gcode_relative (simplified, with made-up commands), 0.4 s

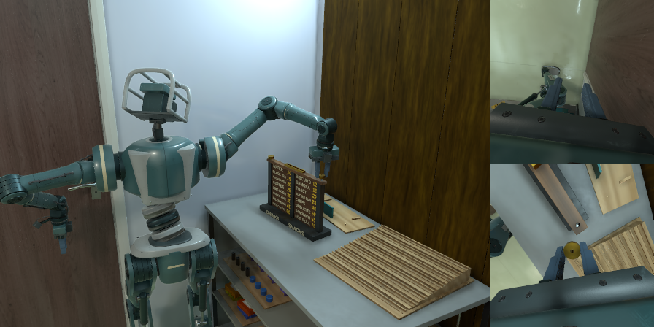R -146 -616 307, 17 -2 -99, -14 -99 0, 27. L 168 412 6, 1 1 -100, 100 -1 1, 36. Base. Camera -1613 217 918, 90 -31 -32, -33 -94 -1

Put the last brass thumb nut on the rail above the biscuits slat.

T1 G91 G1 X10.3 Y-5.9 Z1.0 A0.0 B0.0 C0.0 S0.7
